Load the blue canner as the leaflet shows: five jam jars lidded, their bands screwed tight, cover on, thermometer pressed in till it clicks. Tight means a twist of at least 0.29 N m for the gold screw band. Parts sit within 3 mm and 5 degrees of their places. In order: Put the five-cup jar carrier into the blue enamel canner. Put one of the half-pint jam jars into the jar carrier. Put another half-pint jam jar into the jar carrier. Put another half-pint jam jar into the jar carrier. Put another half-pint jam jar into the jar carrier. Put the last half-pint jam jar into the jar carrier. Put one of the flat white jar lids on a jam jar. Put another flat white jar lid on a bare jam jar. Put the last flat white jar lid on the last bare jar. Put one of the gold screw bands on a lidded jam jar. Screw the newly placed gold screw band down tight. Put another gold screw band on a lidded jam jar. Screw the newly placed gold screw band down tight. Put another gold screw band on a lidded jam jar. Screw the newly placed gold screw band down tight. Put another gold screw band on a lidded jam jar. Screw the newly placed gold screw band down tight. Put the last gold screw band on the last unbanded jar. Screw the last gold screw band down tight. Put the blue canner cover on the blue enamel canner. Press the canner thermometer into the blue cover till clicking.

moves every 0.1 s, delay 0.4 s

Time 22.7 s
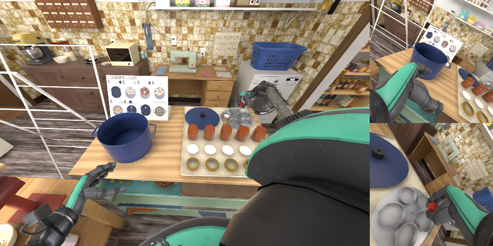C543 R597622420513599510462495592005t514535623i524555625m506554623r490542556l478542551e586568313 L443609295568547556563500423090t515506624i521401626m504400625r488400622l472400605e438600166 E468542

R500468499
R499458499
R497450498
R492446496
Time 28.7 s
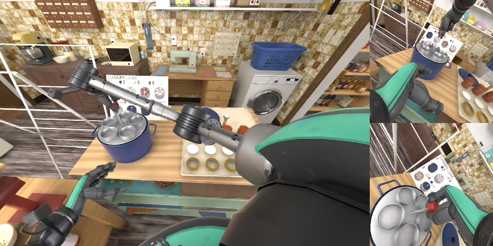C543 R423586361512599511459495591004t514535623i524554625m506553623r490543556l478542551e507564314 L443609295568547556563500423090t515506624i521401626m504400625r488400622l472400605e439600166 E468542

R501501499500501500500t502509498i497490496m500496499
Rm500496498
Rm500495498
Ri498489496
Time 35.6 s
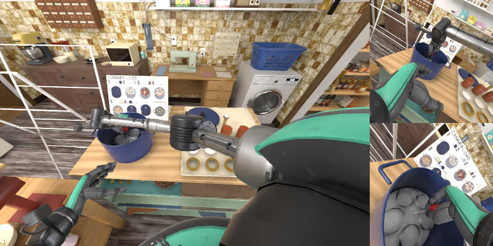C543 R421624361514599509476495597003t515535624i524550625m506555625r490541559l479541554e503566310 L443609295568547556563500423090t515506624i521401626m504400625r488400622l472400605e439600166 E468542

Rt500496500i500504500m500503499l501500500
Rt500492500i500513500m500509500r500500502l500500502
Rt500488500i500517500m500513500r500499504l501497503
Ri500516500m500512500r500499504l501498503
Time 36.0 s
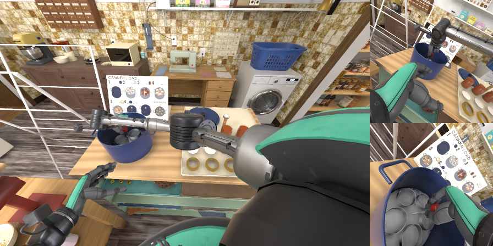C543 R421624361514599509476495597005t515534624i524551625m506557626r490541559l478542553e502566310 L443609295568547556563500423090t515506624i521401626m504400625r488400622l472400605e439600166 E468542

Rt500495500m500507500r500499505l500499502
Ri500504500r500499503l500500502
Rr500500502
R500494500r500500502l501500502
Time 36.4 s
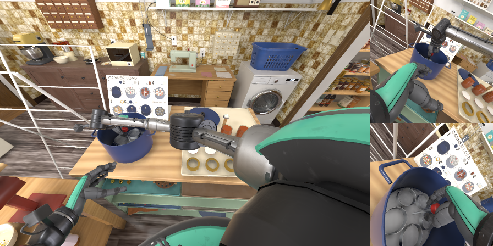C543 R421625361514599508476495597022t515526624i524562625m506565625r490541560l478541555e502566310 L443609295568547556563500423090t515506624i521401626m504400625r488400622l472400605e439600167 E468542

R500485500e504490507
R500474500l500500502e505485511
R501465500l500500501e506484512
R500464499
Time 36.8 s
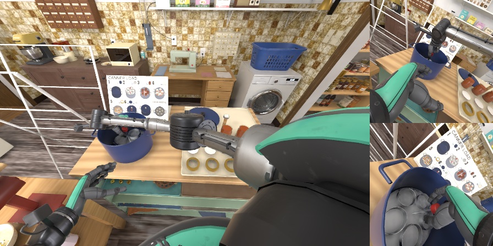C543 R421625361514599508476495597036t515521624i524572625m506572625r490540565l478539558e502566310 L443609295568547556563500423090t515506624i521401626m504400625r488400622l472400605e439600166 E468542

R500470500500500500500
R500482499
R500492500
R500498500
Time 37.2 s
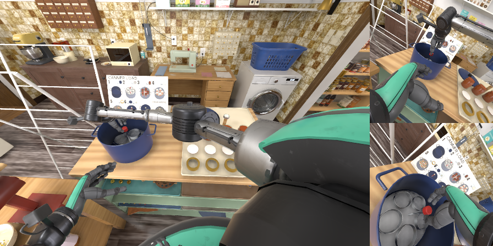C543 R421613361514599509476495597036t515521624i524572625m506572625r490540566l478539559e504561314 L443609295568547556563500423090t515506624i521401626m504400625r488400622l472400605e439600166 E468542

hold
hold
hold
hold
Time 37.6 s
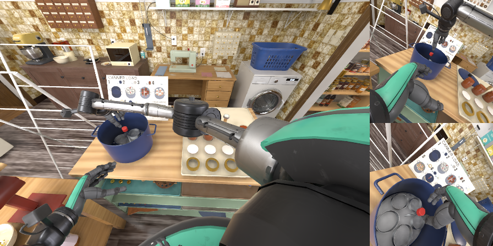C543 R421607361514599509476495597036t515521624i524572625m506572625r490540566l479539559e505558315 L443609295568547556563500423090t515506624i521401626m504400625r488400622l472400605e439600167 E468542

R500501500
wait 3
B502503500
B509512500
B519524501
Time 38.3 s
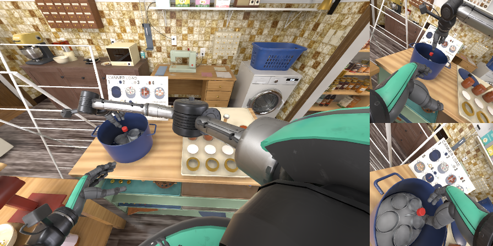C543 R421607361514599509476495597036t515521624i524572625m506572625r490540566l479539559e505558315 L443609295568547556563500423090t515506624i521401626m504400625r488400622l472400605e439600166 E468542

B528535501
B533542502
B535545501
B533541501
R503498500 B527534501
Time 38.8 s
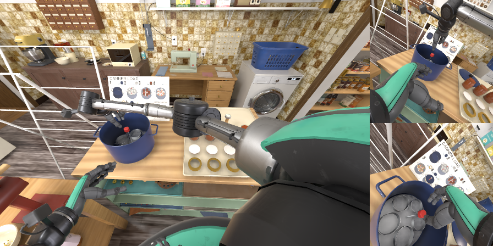C543 R421606361513599509476495597036t515521624i524572625m506572625r490540566l479539559e500558316 L442609295568547556563501423090t515506624i521401626m504400625r488400622l472400605e434600167 E468542

B518522501
B508510500
hold
hold
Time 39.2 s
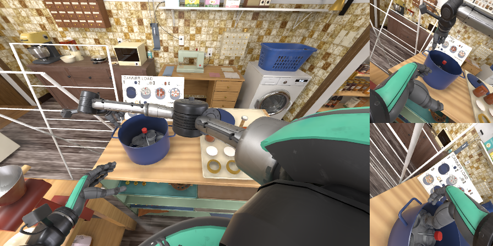C543 R422607361515599509476495597036t515521624i524572625m506572625r490540566l479539559e504558315 L444609295568547556563500423090t515506624i521401626m504400625r488400622l472400605e438600167 E468542

hold
hold
R497501500
hold
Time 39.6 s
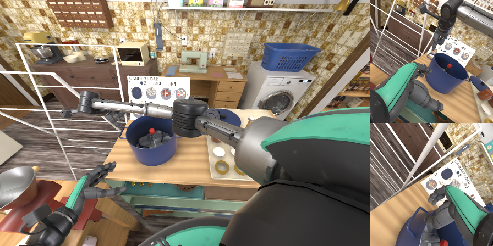C543 R421607361515599509476495597036t515521624i524572625m506572625r490540566l479539559e505558315 L444609295568547556563500423090t515506624i521401626m504400625r488400622l472400605e439600166 E468542

hold
hold
hold
R501499500
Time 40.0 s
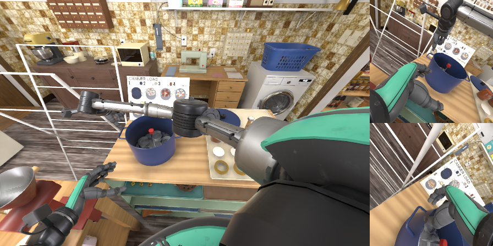C543 R421607361514599509476495597036t515521624i524572625m506572625r490540566l479539559e505558315 L443609295568547556563500423090t515506624i521401626m504400625r488400622l472400605e439600166 E468542

R506493500
R515487501500501501500t500497500i500504500m500503500
R534488503499503502500t500491500i500509500m500509500
R552493505498505502500t500486500i500514500m500514500
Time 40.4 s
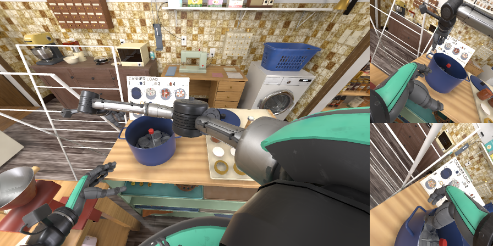C543 R421607361514599509476495597036t515521624i524572625m506572625r490540566l479539559e504558315 L443609295568547556563500423090t515506624i521401626m504400625r488400622l472400605e438600167 E468542

R566498506498506502500t500485500i500515500m500515500
R572499506498506503500e569509518
R574501506498506503500e572506512
R574500506498507503500e572501506
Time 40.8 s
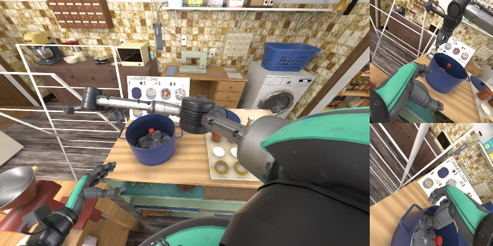C543 R428603361513599508477495597042t515518624i524575625m506576625r490540566l479539559e513559320 L443609295568547556563500423090t515506624i521401626m504400625r488400622l472400605e439600167 E468542

R574501505498507503500
R575501505498506503500
R575501506498506502500
R575501506498506502500
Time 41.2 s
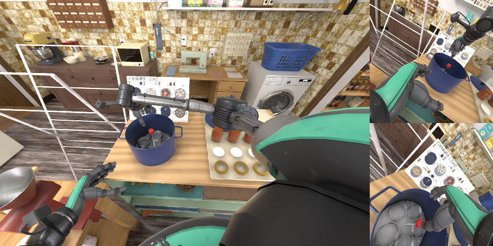C543 R455603363509599506485496599071t515504624i524590625m506590625r490540566l479539559e539563327 L443609295568547556563500423090t515506624i521401626m504400625r488400622l472400605e438600166 E468542

R575501506499506503500
R574500505499506503500e564467471
R574500505499506503500
R574501505499507503500
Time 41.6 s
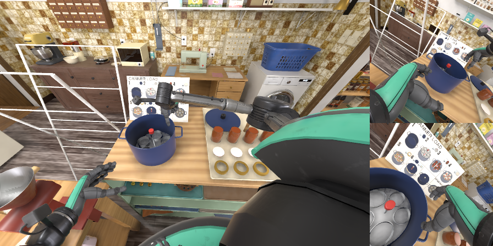C543 R481603365505600504493497600072t515503624i524590625m506590625r490540566l479539559e569562324 L443609295568547556563500423090t515506624i521401626m504400625r488400622l472400605e439600166 E468542

R573506505499506503500
R570511505499506503500
R558522505499505503500
R543531504
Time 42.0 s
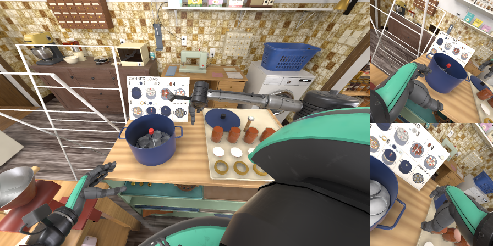C543 R515603367500600502503498600072t515503624i524590625m506590625r490540566l479539559e595550313 L443609295568547556563500423090t515506624i521401626m504400625r488400622l472400605e438600166 E468542

R524532502500502501500
R510525501
R501514500
hold
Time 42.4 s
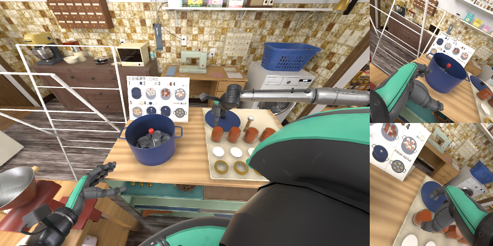C543 R542608369496600501512500599072t515503624i524590625m506590625r490540566l479539559e609533298 L443609295568547556563500423090t515506624i521401626m504400625r488400622l472400605e438600167 E468542

hold
hold
hold
hold
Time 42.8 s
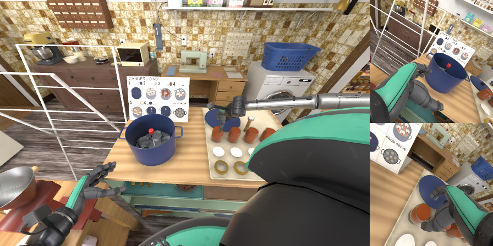C543 R549618370495600501513500599072t515503624i524590625m506590625r490540566l479539559e609533297 L443609295568547556563500423090t515506624i521401626m504400625r488400622l472400605e439600166 E468542

hold
hold
R499499500
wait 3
R501506500
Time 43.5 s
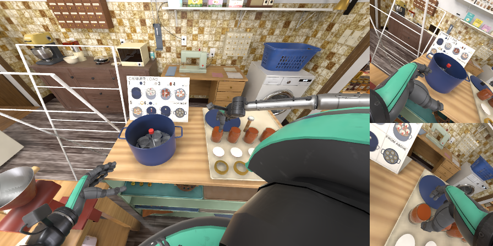C543 R549618370495600501513500599072t515503624i524590625m506590625r490540566l479539559e609533297 L443609295568547556563500423090t515506624i521401626m504400625r488400622l472400605e439600166 E468542

R502511499
R502517499
R501518499t500504500i500496500m500497500
R500516499t500509500i500490500m500492500
R500512500t500513500i500487500m500488500
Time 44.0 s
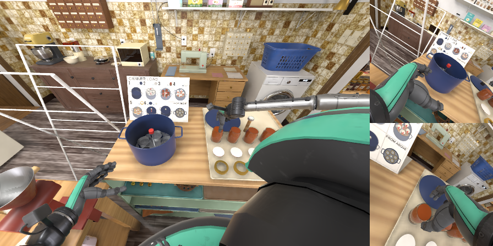C543 R549620370495600501513500599072t515503624i524590625m506590625r490540566l479539559e609533297 L443609295568547556563500423090t515506624i521401626m504400625r488400622l472400605e439600167 E468542

R499507500t500512500i500487500m500488500
Rt500501500i500499500m500499500
Rt501511499i499496500m500497499r500500498l500500499
Rt502523496i499491499m500493498r500500497l500500497
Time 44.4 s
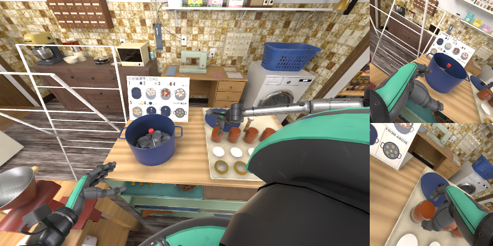C543 R549626369495600501513500599065t515507624i524586625m506587625r490540566l479539559e608536299 L443609295568547556563500423090t515506624i521401626m504400625r488400622l472400605e439600166 E468542

Rt502528494i499486498m500488497l501500497
Rr500500497
R500495500t502529494i498483498m500485497r500500497l501501498
R500487500l500500498
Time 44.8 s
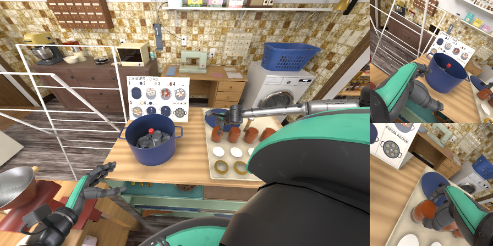C543 R549627369495600501514500599052t515513624i524580625m506581625r490540566l479539559e608537300 L443609295568547556563500423090t515506624i521401626m504400625r488400622l472400605e439600167 E468542

R500474501r500500497l500500498
R500461500t503529493i498484497r500500497l500500498
R500447499
R498437499r500501497l500501498
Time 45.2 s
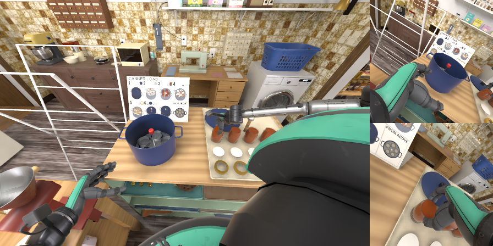C543 R549627369495600501514500599050t515515624i524580625m506581625r490540562l479540556e608536299 L443609295568547556563500423090t515506624i521401626m504400625r488400622l472400605e439600167 E468542

R487436498e503491491
R470443497499500500500
R453455496r499501499l500501499
R441469497
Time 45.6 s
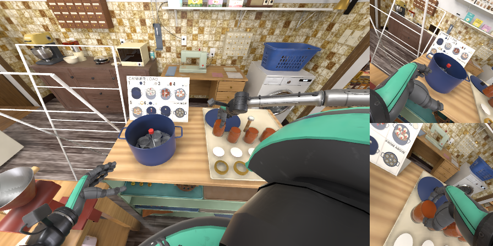C543 R549613369495600501514500599050t515514624i524579626m506580625r491540559l479540553e610530295 L443609295568547556563500423090t515506624i521401626m504400625r488400622l472400605e438600166 E468542

R433482496
R430490496500501500500r500502499e453546549
R430494495
R430497494
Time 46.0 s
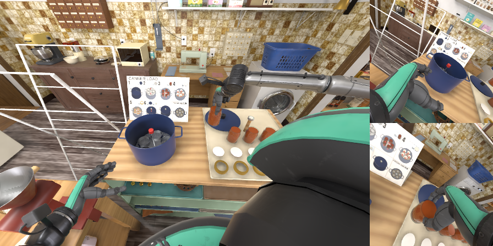C543 R536589368495600501514500599050t515514624i524579625m506580625r490541557l478541552e609531297 L443609295568547556563500423090t515506624i521401626m504400625r488400622l472400605e438600167 E468542

R431500494
R431499494
R431498494e433512520
R431498494500500501500e433506514
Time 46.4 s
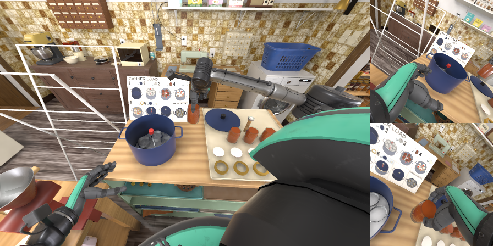C543 R508586367495600500514500599050t515514624i524579625m506580625r490543556l478542551e591549315 L443609295568547556563500423090t515506624i521401626m504400625r488400622l472400605e439600166 E468542

R431498495e433502508
R431498494e433498503
R436498494501500500500e438495498
R444498495e445494494
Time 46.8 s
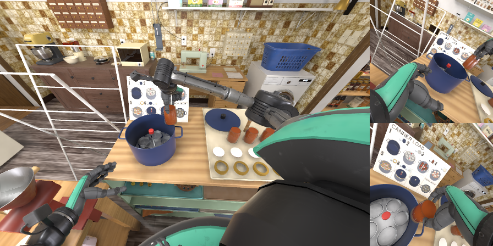C543 R480586365496600500514500599050t515514624i524579625m506580625r490543556l478542551e564559327 L443609295568547556563500423090t515506624i521401626m504400625r488400622l472400605e439600166 E468542

R456498497e457494492
R469499498e471494493
R483499499t504530493i498484497
R494499500
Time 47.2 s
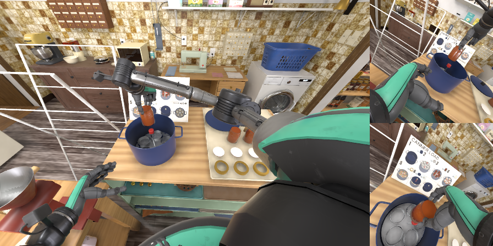C543 R453586363496600500515500599050t515514624i524579625m506580625r490543556l478542551e537558328 L443609295568547556563500423090t515506624i521401626m504400625r488400622l472400605e439600166 E468542

hold
R501498500
hold
hold
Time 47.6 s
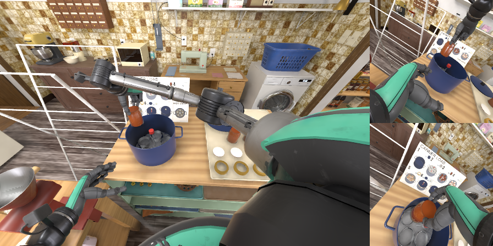C543 R442586362496600501515500599050t515514624i524579625m506580625r490543556l478542551e524556326 L443609295568547556563500423090t515506624i521401626m504400625r488400622l472400605e439600166 E468542

hold
hold
hold
hold
R501498499
